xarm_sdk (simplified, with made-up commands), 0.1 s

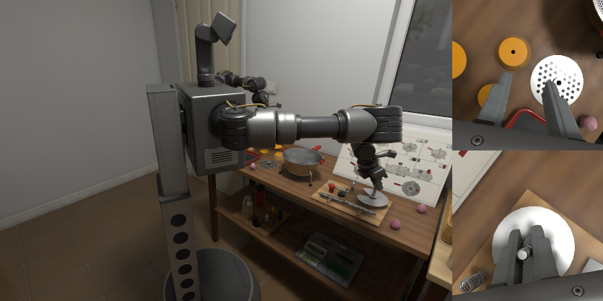R 689 -269 90, 50 -13 -86, -26 -97 0, 11. L 498 281 174, 29 -25 -93, -64 -76 0, 34. Base. Camera -154 -835 623, 28 87 -41, 95 -32 -2
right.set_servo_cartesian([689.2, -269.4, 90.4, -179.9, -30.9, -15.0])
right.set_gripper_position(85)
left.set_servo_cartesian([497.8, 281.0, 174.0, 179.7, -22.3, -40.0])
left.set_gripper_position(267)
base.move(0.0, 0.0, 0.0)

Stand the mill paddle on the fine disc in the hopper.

right.set_servo_cartesian([688.5, -269.0, 104.2, -179.9, -30.9, -14.5])
right.set_gripper_position(2)
left.set_servo_cartesian([497.8, 280.9, 174.1, 179.7, -22.3, -40.0])
